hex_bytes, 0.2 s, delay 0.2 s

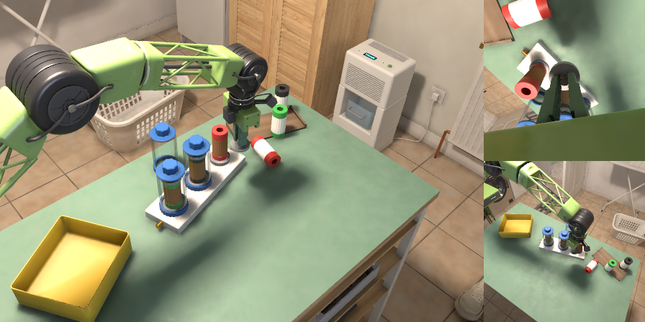R 20 900 1002, 0 100 0, 50 0 -87, 14. Base. Camera 1054, 2 69 72, 100 -3 0

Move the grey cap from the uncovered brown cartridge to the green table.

83B9259DD7EB80684BFFF800800800
